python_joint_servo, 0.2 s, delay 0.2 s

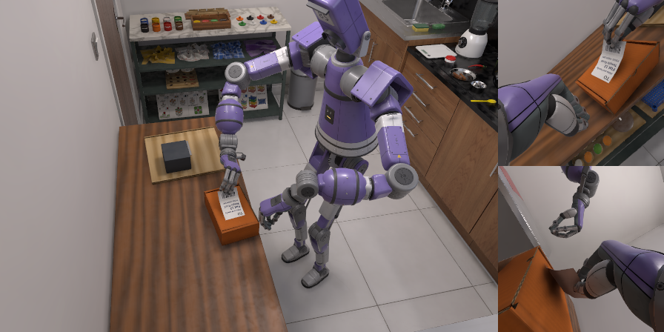R joints 81 31 -113 80 -111 -30 158, 536 32 965, 61 51 -60, 0 77 64, 0, tips 15 42 124, 21 53 125, 4 52 124, -12 49 121. L joints 51 58 -49 102 63 -55 5, 486 240 972, -1 0 -100, -87 50 1, 0, tips 14 -39 123, 21 -48 125, 4 -49 125, -13 -51 122. Torso joints 527. Base. Camera 1030 932 2030, -40 -62 -67, -85 53 2
right.servo_j([1.410, 0.543, -1.979, 1.394, -1.936, -0.522, 2.757])
right.gripper.move(0.000)
right.move_thumb(0.015, 0.042, 0.124)
right.move_index(0.021, 0.053, 0.125)
right.move_middle(0.004, 0.052, 0.124)
right.move_ring(-0.012, 0.049, 0.121)
left.servo_j([0.896, 1.011, -0.861, 1.773, 1.099, -0.956, 0.095])
left.gripper.move(0.000)
left.move_thumb(0.014, -0.039, 0.123)
left.move_index(0.021, -0.048, 0.125)
left.move_middle(0.004, -0.049, 0.125)
left.move_ring(-0.013, -0.051, 0.122)
torso.move(0.527)
base.move(0.000, 0.000, 0.000)

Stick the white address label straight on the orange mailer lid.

right.servo_j([1.376, 0.518, -2.014, 1.316, -1.975, -0.588, 2.796])
right.move_thumb(0.014, 0.052, 0.120)
right.move_index(0.020, 0.045, 0.122)
right.move_middle(0.004, 0.045, 0.120)
left.servo_j([0.974, 0.817, -0.889, 1.610, 0.976, -1.000, 0.164])
left.move_thumb(0.015, -0.042, 0.122)
left.move_index(0.022, -0.049, 0.125)
left.move_middle(0.004, -0.049, 0.124)
